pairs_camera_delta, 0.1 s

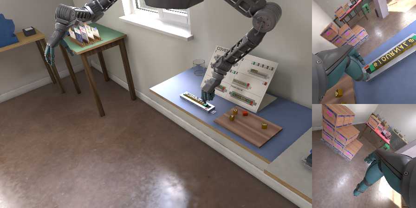R -477 -232 1276, 13 82 56, -68 49 -54, 96, tips 15 -12 123, 21 106 124, 4 106 125, -13 107 122. L 303 -23 1454, 14 82 56, 83 -41 39, 19, tips 15 -23 124, 15 -71 126, 7 -43 73, -10 -40 66. Base. Camera 891, -14 -82 -56

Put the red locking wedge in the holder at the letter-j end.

R: position x=+0 y=+0 z=+0 | L: position x=+48 y=+7 z=-29 rotation rx=+1.3 ry=+8.3 rz=+6.3 grip=+1 thumb thumb_x=+0 thumb_y=+1 thumb_z=+0 index index_x=+0 index_y=+0 index_z=+0 middle middle_x=+0 middle_y=-1 middle_z=-1 ring ring_x=+0 ring_y=+0 ring_z=+0
